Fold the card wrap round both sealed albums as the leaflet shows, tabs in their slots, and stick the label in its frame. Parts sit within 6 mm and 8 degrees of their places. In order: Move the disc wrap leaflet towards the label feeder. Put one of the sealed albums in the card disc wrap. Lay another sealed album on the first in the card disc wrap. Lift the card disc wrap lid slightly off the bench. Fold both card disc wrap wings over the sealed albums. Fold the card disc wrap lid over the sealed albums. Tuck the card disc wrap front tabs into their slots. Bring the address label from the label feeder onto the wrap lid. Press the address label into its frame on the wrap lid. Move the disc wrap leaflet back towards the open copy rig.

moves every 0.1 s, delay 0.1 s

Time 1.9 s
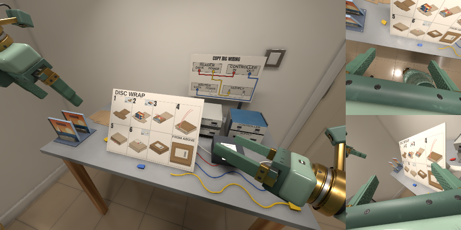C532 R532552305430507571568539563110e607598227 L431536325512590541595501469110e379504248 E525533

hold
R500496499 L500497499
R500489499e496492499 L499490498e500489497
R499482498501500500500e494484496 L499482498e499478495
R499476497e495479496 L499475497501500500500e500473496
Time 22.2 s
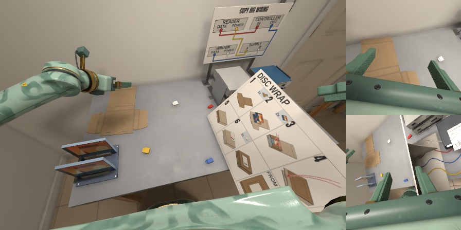C553 R594557309449573547585550515050e626504213 L443591359522564573596500471110e380558266 E491553

B500500501
B501504508
B502511521
B503519536
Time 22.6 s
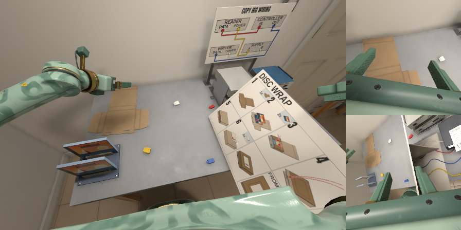C553 R594557310449572547585550515050e626504212 L443591359522564573596500472110e381558267 E491553

B504525550
B505530560
B505534566
B505536569
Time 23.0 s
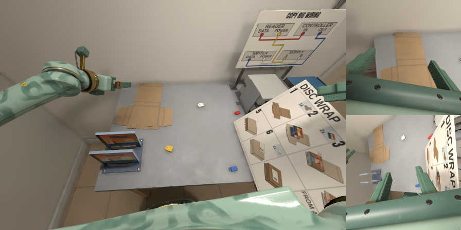C553 R594557309449572547585550515050e628504209 L443591359522564573596500472110e384558269 E491553

B505535569
B505532564
B505528556
B504523546
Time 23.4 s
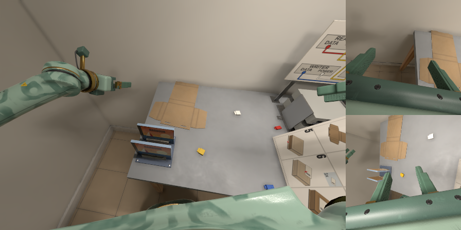C553 R594557309449573546585550515050e629504210 L443591359522564573596500471110e384558269 E491553

B503517532
B502509517
hold
hold
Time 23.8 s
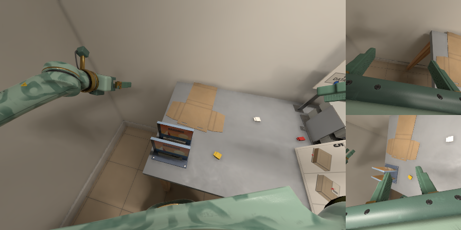C553 R594557309450573547585550515050e627504213 L443591359522564573596500471110e381558266 E491553

L502499500
hold
hold
hold
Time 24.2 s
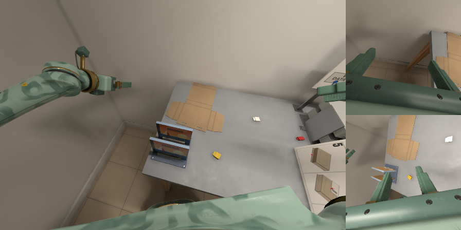C553 R594557309449573547585550515050e627504213 L443591359522564573596500471110e381558266 E491553

hold
hold
hold
hold
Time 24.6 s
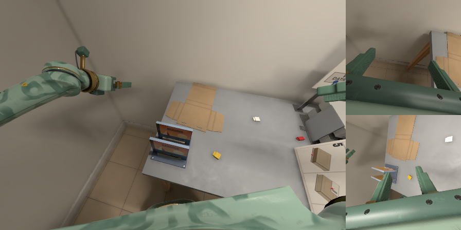C553 R594557309449573547585550515050e626504213 L443591359522564573596500471110e381558266 E491553

R498501500500499500500
R494504502500495499500
R487507505501490497500
R480512508501485496500e509500526
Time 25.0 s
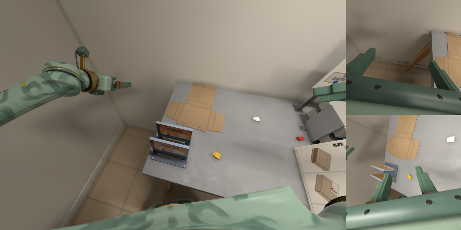C553 R592558310448573544585549519050e627504214 L443591359522564573596500471110e381558266 E491553

R473517508502481497500e510501534
R465520508503477498500e513507540
R459523506504474499500e514515546
R455526503506472501500e513523548
